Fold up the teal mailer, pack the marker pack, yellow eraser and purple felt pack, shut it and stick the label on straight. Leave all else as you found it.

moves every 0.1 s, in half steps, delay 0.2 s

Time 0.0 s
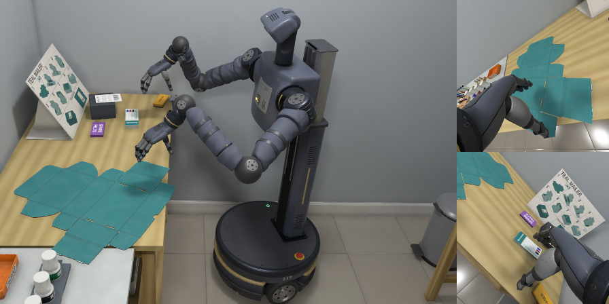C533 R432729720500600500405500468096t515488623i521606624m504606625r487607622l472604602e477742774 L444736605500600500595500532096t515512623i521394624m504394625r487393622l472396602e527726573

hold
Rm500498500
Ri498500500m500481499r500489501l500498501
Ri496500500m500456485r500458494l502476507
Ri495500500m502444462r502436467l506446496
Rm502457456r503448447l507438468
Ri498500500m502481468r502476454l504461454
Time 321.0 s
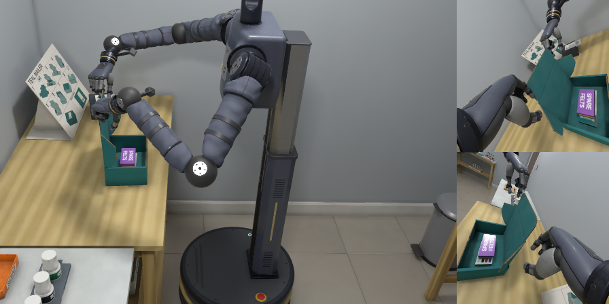C533 R388713662511595470466475409019t515523624i515570626m506543574r490540566l479539559e455672744 L406701596483596521574527438019t515477624i515430625m506456574r490460566l479461560e489697526

R503530499 L497462519510466485500
L494468527509464490500
L491478535508464496500
L488486540506464499500
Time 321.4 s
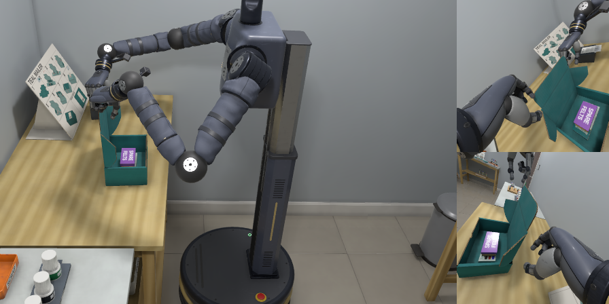C533 R387720662517594469467476409019t515523624i515570626m506543574r490540566l479539559e452676738 L406693599489596525589521460019t515477624i515430625m506456574r490460566l479461560e481696531

L486494546504464501500
L484498549505462503500
L484500552504464505500
L485500550504466505500
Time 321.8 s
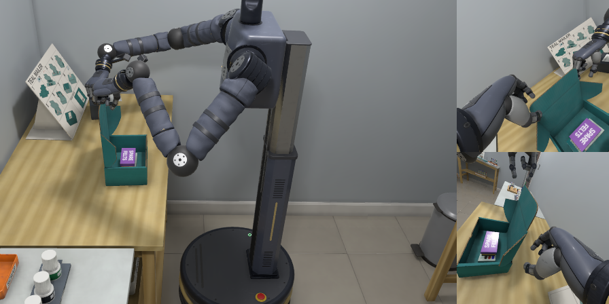C533 R387720662516594469467476409019t515523624i515570626m506543574r490540566l479539559e453676739 L402690608483595525597521487019t515477624i515430625m506456574r490460566l479461560e474699541

L489500538502472504500
L492498526502480504500
L495498514502490501500
hold
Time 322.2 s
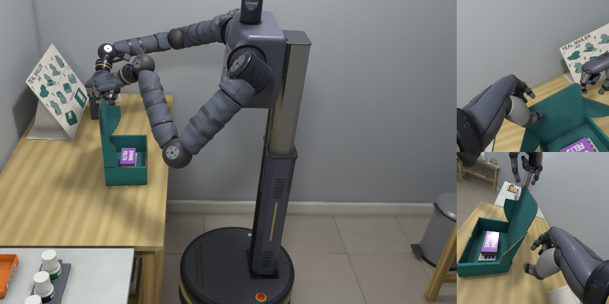C533 R387720663516594469467476409019t515523624i515570626m506543574r490540566l479539559e452676739 L399690618474594523597524510019t515477624i515430625m506456574r490460566l479461560e469702554

hold
hold
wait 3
L495516504501500496500
L488532507501500491500
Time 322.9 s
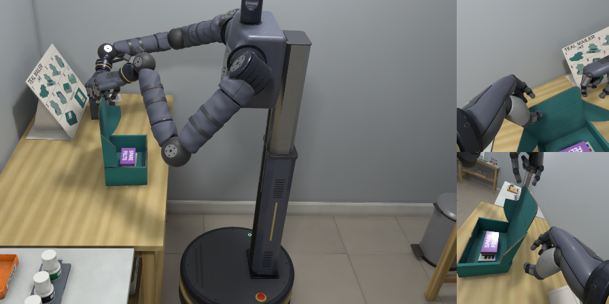C533 R387720662516594469467476409019t515523624i515570626m506543574r490540566l479539559e452676739 L399690619473594523596524513019t515477624i515430625m506456574r490460566l479461560e468702557

L484540509501498488500
L484536509501498488500
L491522506
L498508503501500498500
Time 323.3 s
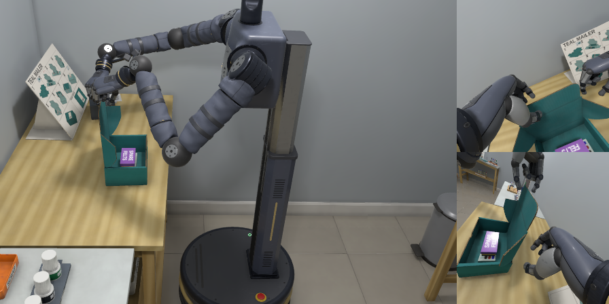C533 R387720662516594469467476409019t515523624i515570626m506543574r490540566l479539559e452676739 L397695620479595523597519513019t515477624i515430625m506456574r490460566l479461560e468703559

hold
L501498498
hold
hold
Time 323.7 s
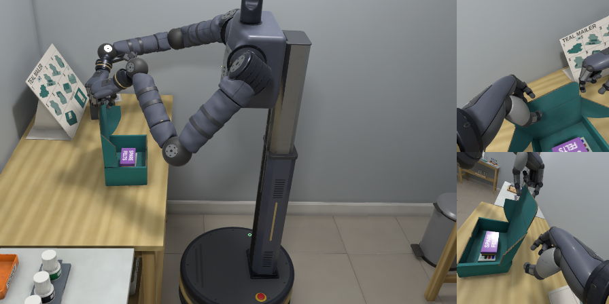C533 R387720662516594469467476409019t515523624i515570626m506543574r490540566l479539559e452676739 L396699621482595524598516514019t515477624i515430625m506456574r490460566l479461560e469703560

hold
Lt500495500i500505500
hold
Lt500495500i500506500
Lt500496500i500506500
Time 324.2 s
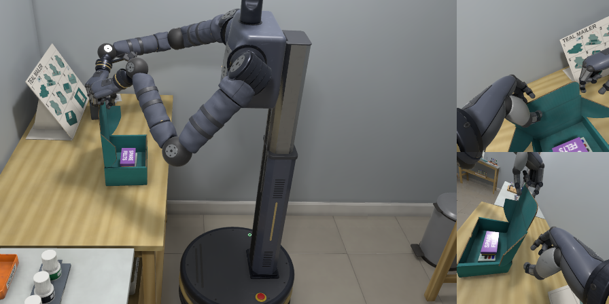C533 R387720662516594469467476409019t515523624i515570626m506543574r490540566l479539559e452676739 L396698621481595524598516514018t515476624i515431626m506456574r490460566l479461560e469703560

Lt500496500i500506500
Lt500496500i501506500
Lt500496500i501506500
Lt500496500i501506500
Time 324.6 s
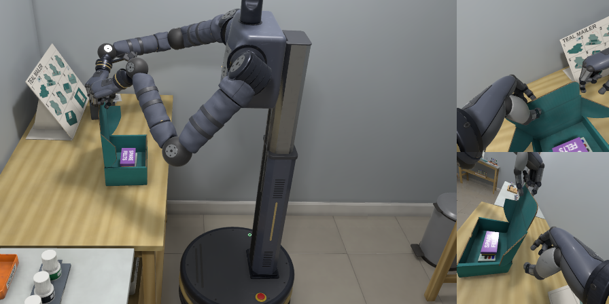C533 R387720662516594469467476409019t515523624i515570626m506543574r490540566l479539559e452676739 L396698621481595524598516514008t515470624i515438626m506457574r490460566l479461560e468703560

Lt500496500i501506500
Lt500495500i501506499
Lt500495500
Lt500495500
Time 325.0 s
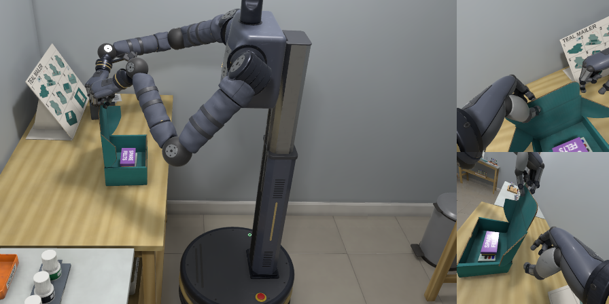C533 R387720662516594469467476409019t515523624i515570626m506543574r490540566l479539559e452676739 L396698621481595524598516514000t515466624i516445626m506457574r490460566l479461560e468703560

Lt500496498i500505498
Lt501488495i502513495m500500497r500500498l500500498
Lt502481491i504521490r500500497l501500497
Lt502479491i504522490m500500497
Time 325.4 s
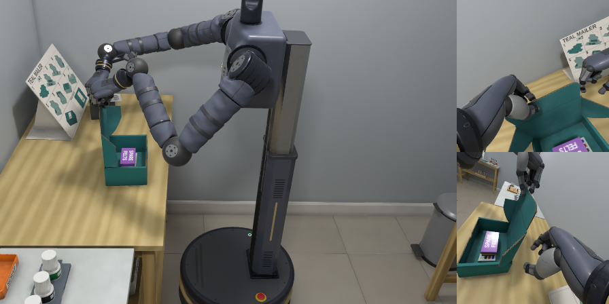C533 R387720662516594469467476409019t515523624i515570626m506543574r490540566l479539559e452676739 L396698621481595524598516514000t515462625i517447626m506456574r490460566l479461560e468703560

Lm500500497r500500497l501499497
L506500502500500507500m500500497r500500497
L515500503497500519500m500500497l500500498
L523502501494500530500m500500497r500500497l500500498
L528504502495500535500
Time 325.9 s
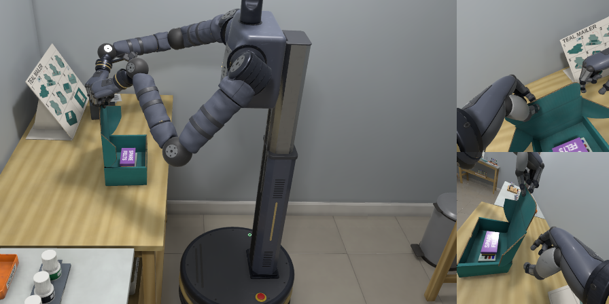C533 R387720662516594469467476409019t515523624i515570626m506543574r490540566l479539559e452676739 L396698621480595524597517514000t515462624i517450625m506456569r490460562l479460556e469704559

L529506503496500538500m500500497r500499497l500499498
L527508503496500538500
L522512503496500538500i504521489m500500497l500499498
L518514502495500540500m500499498r499499498e553518475
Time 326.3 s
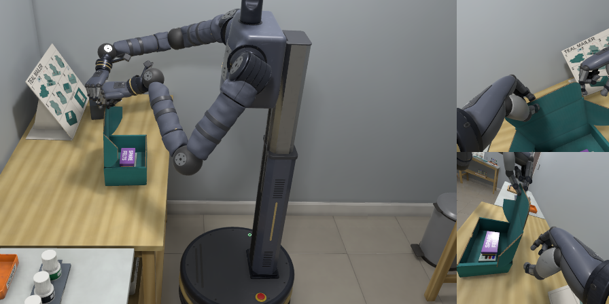C533 R387720663516594469467476409019t515523624i515570626m506543574r490540566l479539559e452676739 L400699621457588520590541513000t516461624i517449625m506456566r491460559l479460553e479709555

L513522502493500539500e552514477
L507530500494500537500
L503540499494500537500
L498552499494500537500t501483493m500500499r500498499l500499499
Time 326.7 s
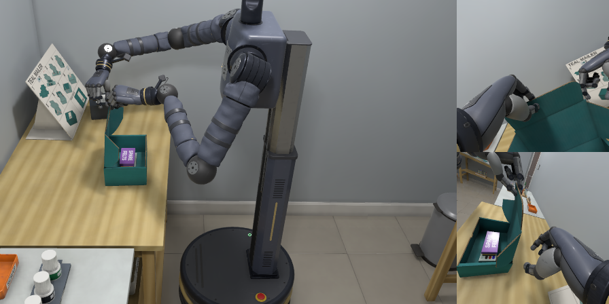C533 R387720663516594469467476409019t515523624i515570626m506543574r490540566l479539559e453676739 L404700622433573517574566511000t516460623i517448625m506456563r490459557l478459552e490713550

L492564497494500537500e543514497
L488576497494500534500t501486494e526508501
L487568498494500527500
L489546498497500515500t502483493
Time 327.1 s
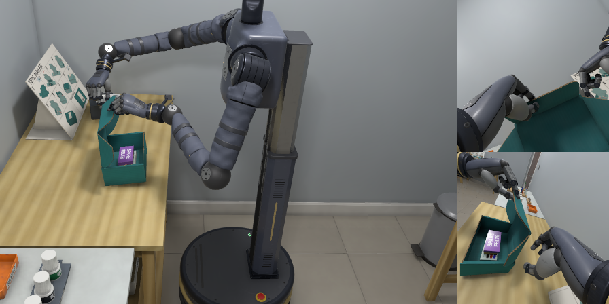C533 R387720663516594469467476409019t515523624i515570626m506543574r490540566l479539559e453676739 L404706622415551515553585508000t515459623i516447625m506455563r490457556l478458551e500716549

L497516498500500500500
L504488501502498487500t503479492
R500500500 L510470500503498478500
L512460501504500469500
